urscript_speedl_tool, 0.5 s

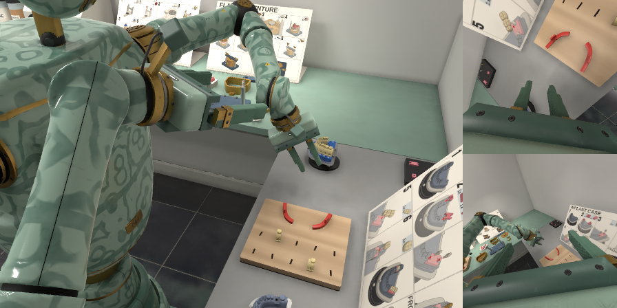R -3 246 500, 70 29 65, 66 7 -75, 110. L 194 559 753, 48 87 -11, -88 48 0, 32. Base. Camera 1533, 0 58 82, 100 0 0

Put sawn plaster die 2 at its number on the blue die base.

speedl(in_tool([0.000, 0.000, 0.000, 0.00, 0.00, 0.00]), a=5) # right
rq_move(0) # right
speedl(in_tool([0.123, 0.071, -0.008, -0.32, -0.08, -1.20]), a=5) # left
rq_move(171) # left
set_base([0.000, 0.000, 0.000])
